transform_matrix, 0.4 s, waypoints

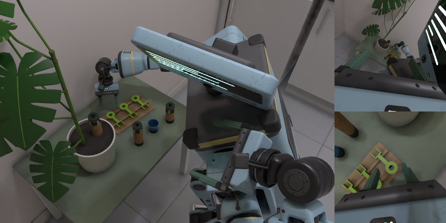R 568 -330 80, -9 42 -90, 97 24 1, 60. L 157 256 677, 71 -52 -47, -34 -84 41, 110. Base. Camera 224 615 1226, 4 -64 -77, -100 -8 2
right matrix: -0.224 0.970 -0.090 0.568 0.875 0.241 0.419 -0.330 0.429 0.015 -0.903 0.080; gripper: 0.060
left matrix: 0.615 -0.343 0.710 0.157 0.130 -0.844 -0.520 0.256 0.778 0.412 -0.474 0.677; gripper: 0.110
base: 0.000 0.000 0.000

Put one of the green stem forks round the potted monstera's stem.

right matrix: -0.224 0.970 -0.090 0.568 0.876 0.241 0.419 -0.326 0.428 0.015 -0.904 0.031
left matrix: 0.615 -0.343 0.710 0.157 0.130 -0.844 -0.520 0.256 0.778 0.412 -0.475 0.677
